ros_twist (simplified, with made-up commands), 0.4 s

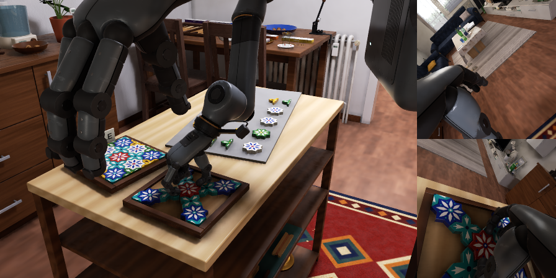R 492 4 803, 0 1 -100, 82 57 0, 26, tips 17 17 108, 27 75 109, 6 45 64, -14 43 56. L 429 443 1162, 0 1 -100, -49 -87 0, 96, tips 17 13 122, 29 -106 123, 6 -107 125, -18 -107 121. Base. Camera 315 716 1285, 16 -89 -44, -99 -17 -1

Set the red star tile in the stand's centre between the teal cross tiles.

right_twist: {linear: {x: -0.001, y: -0.039, z: 0.057}, angular: {x: 0.00, y: 0.00, z: -0.11}}
right_gripper: {position: 0.032}
right_thumb: {thumb_x: -0.003, thumb_y: -0.018, thumb_z: 0.007}
right_index: {index_x: 0.001, index_y: 0.020, index_z: 0.009}
right_middle: {middle_x: 0.000, middle_y: -0.001, middle_z: 0.006}
right_ring: {ring_x: 0.000, ring_y: -0.003, ring_z: 0.005}
left_twist: {linear: {x: 0.000, y: 0.000, z: 0.000}, angular: {x: 0.00, y: 0.00, z: 0.00}}
left_gripper: {position: 0.096}
left_thumb: {thumb_x: 0.000, thumb_y: 0.000, thumb_z: 0.000}
left_index: {index_x: 0.000, index_y: 0.000, index_z: 0.000}
left_middle: {middle_x: 0.000, middle_y: 0.000, middle_z: 0.000}
left_ring: {ring_x: 0.000, ring_y: 0.000, ring_z: 0.000}
cmd_vel: {linear: {x: 0.000, y: 0.000}, angular: {z: 0.000}}
